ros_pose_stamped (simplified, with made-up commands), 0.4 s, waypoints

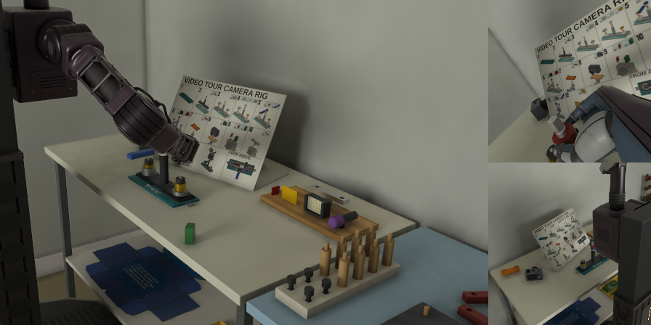R 337 -133 141, -23 91 -34, 97 25 -1, 14, tips 11 20 104, 13 57 105, 5 38 53, -8 35 47, -18 35 42. Base. Camera -425 -1440 636, 59 73 -34, 78 -62 3
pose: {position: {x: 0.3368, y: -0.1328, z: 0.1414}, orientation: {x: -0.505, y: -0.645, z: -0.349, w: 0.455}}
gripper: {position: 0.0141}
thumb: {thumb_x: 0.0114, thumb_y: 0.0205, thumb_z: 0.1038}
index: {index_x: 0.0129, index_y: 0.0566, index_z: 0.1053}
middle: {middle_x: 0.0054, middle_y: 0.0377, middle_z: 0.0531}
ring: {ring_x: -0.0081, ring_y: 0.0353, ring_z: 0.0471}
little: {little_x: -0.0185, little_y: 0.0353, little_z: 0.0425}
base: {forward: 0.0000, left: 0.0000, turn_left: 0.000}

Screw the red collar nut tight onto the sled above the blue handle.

pose: {position: {x: 0.3367, y: -0.1321, z: 0.1413}, orientation: {x: -0.548, y: -0.608, z: -0.382, w: 0.429}}
gripper: {position: 0.0000}
thumb: {thumb_x: 0.0168, thumb_y: 0.0538, thumb_z: 0.0894}
index: {index_x: 0.0189, index_y: 0.0227, index_z: 0.0883}
ring: {ring_x: -0.0091, ring_y: 0.0363, ring_z: 0.0471}
little: {little_x: -0.0182, little_y: 0.0353, little_z: 0.0424}
base: {forward: 0.0000, left: -0.0002, turn_left: 0.000}
